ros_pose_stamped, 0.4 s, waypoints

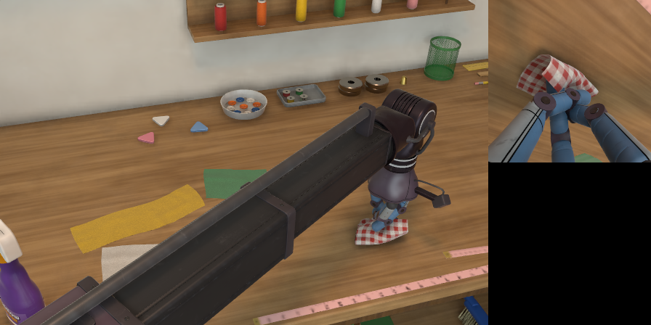R 889 -206 840, 0 0 -100, -74 67 0, 30, tips 0 18 135, -29 1 127, 6 -20 132. Camera 84 -362 1580, 69 39 -60, 49 -87 0
pose: {position: {x: 0.8886, y: -0.2063, z: 0.8402}, orientation: {x: -0.406, y: 0.914, z: 0.001, w: 0.001}}
gripper: {position: 0.0301}
thumb: {thumb_x: 0.0000, thumb_y: 0.0184, thumb_z: 0.1348}
index: {index_x: -0.0294, index_y: 0.0009, index_z: 0.1271}
middle: {middle_x: 0.0061, middle_y: -0.0203, middle_z: 0.1324}

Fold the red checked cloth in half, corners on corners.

pose: {position: {x: 0.8887, y: -0.2063, z: 0.8403}, orientation: {x: -0.406, y: 0.914, z: 0.001, w: 0.001}}
gripper: {position: 0.0000}
thumb: {thumb_x: 0.0000, thumb_y: -0.0054, thumb_z: 0.1445}
index: {index_x: 0.0020, index_y: 0.0043, index_z: 0.1430}
middle: {middle_x: -0.0050, middle_y: 0.0000, middle_z: 0.1424}
